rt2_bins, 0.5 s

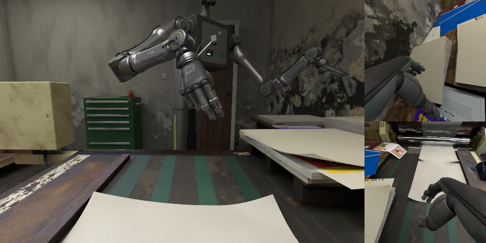R 584 -559 252, 28 45 -85, 54 -80 -25, 50, tips 18 22 148, 28 89 149, 7 90 149, -12 48 79, -26 47 71. L 729 265 295, 0 0 -100, -100 0 0, 114, tips 18 13 147, 25 -124 148, 5 -124 149, -15 -125 145, -33 -123 122. Camera 923 -1018 306, -72 67 -16, 68 73 0

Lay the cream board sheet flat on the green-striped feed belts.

0 169 139 117 163 131 63 142 128 128 128 128 128 128 128 128 128 128 128 128 128 128 128 128 128 128 128 128 128 0 128 128 128 128 128 128 128 128 128 128 128 128 128 128 128
